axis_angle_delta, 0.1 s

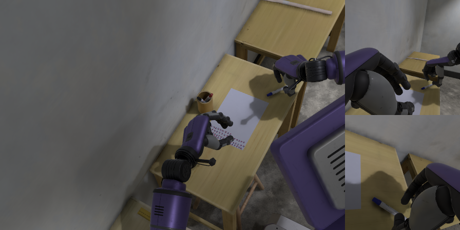R 525 -694 745, 3 -3 -100, 81 -59 4, 14, tips 30 54 196, 30 111 198, 11 76 130, -17 70 115, -37 69 104. L 599 -245 942, -42 -60 -69, -61 74 -28, 34, tips 26 -52 218, 42 -112 219, 10 -112 219, -18 -70 115, -37 -68 104. Camera 194 469 2432, 37 -39 -85, -85 -51 -14

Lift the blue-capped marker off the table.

right position: 0.4 -0.3 -1.7; rotation: 0.58 0.81 0.03 7.4; gripper: 1.3; thumb: 0.0 0.0 0.0; index: 0.0 0.0 0.0; middle: 0.0 0.0 0.0; little: 0.1 0.0 0.0
left position: -0.1 0.0 0.0; rotation: -0.22 0.61 -0.76 0.2; gripper: 3.4; thumb: 0.0 0.0 0.0; index: 0.1 -0.1 0.1; ring: 0.0 0.0 0.0; little: 0.1 0.0 0.0
